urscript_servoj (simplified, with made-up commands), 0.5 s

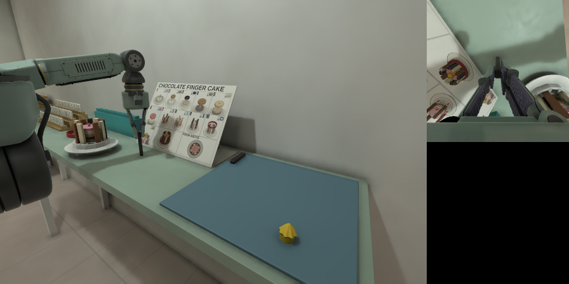R joints -72 102 78 99 76 100 103, 692 181 93, 0 0 -100, -74 67 0, 12. Torso joints 618. Base. Camera 129 -324 295, 89 33 -32, 35 -94 2
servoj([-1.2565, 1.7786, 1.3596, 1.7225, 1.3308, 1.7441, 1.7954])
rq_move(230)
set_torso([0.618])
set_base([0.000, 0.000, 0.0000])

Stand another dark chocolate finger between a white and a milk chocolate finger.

servoj([-1.3646, 1.8693, 1.3132, 1.6919, 1.2372, 1.7789, 1.9034])
rq_move(236)
set_base([0.000, 0.000, -0.0001])
